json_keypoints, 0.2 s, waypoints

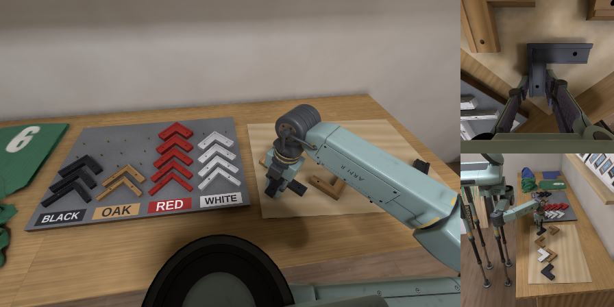R 498 -188 29, 0 1 -100, -77 -64 0, 29. Base. Head -8 50. Camera 232 -11 526, 64 -9 -77, -14 -99 0
{"arm": {"points": [498.3, -189.0, 149.3, 516.9, -172.6, 29.3, 478.9, -204.1, 29.2]}, "base": [0.0, 0.0, 0.000], "head": [-0.141, 0.872]}

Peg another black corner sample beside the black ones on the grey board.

{"arm": {"points": [498.3, -188.9, 159.3, 513.9, -175.1, 39.3, 481.9, -201.6, 39.3]}, "base": [0.0, -0.1, 0.000], "head": [-0.139, 0.871]}
